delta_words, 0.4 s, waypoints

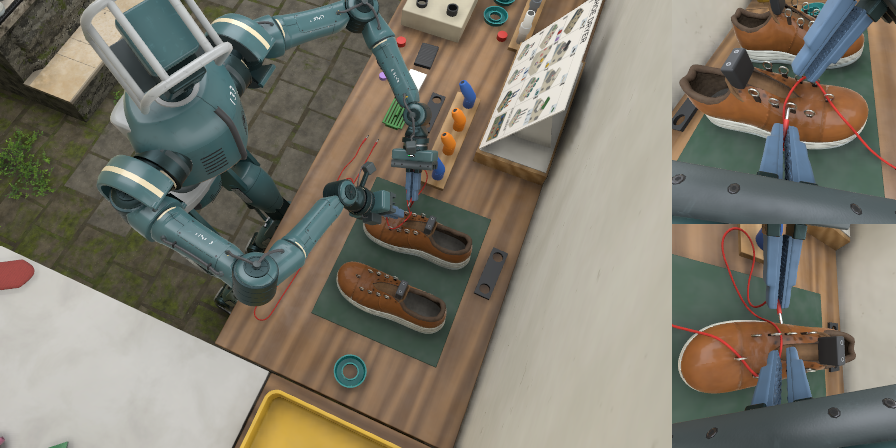R 127 1271 624, 68 72 11, 73 -67 -15, 8. L 172 1297 689, -5 61 -79, -88 34 32, 5. Base. Camera 1392, -2 90 43, 100 2 0

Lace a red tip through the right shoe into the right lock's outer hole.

R right 6 down 12 away 8 tipnear 1 open 1 L left 2 down 14 near 6 close 4 B499500500
